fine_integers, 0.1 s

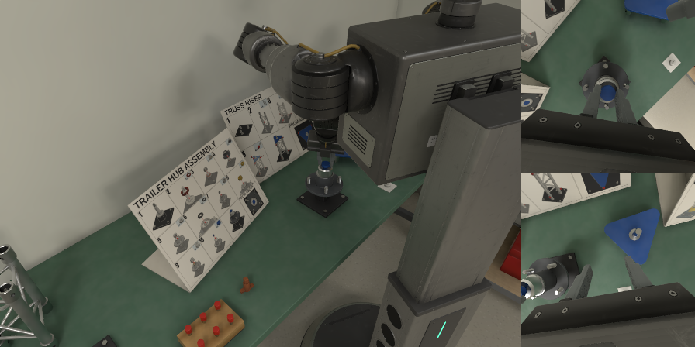R 438 -88 172, 30 15 -94, 43 -90 -1, 59. L 342 81 171, 24 -16 -96, -55 -83 0, 26. Base. Camera -504 556 885, 75 -22 -62, -32 -95 -4
43834,-8844,17195,-29474,-6569,-5078,5885,34211,8129,17097,29014,-8717,4334,2570,0,0,0

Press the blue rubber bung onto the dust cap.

43829,-8851,17186,-29474,-6569,-5077,5885,34266,8082,16041,28996,-8732,4295,1499,7,5,1
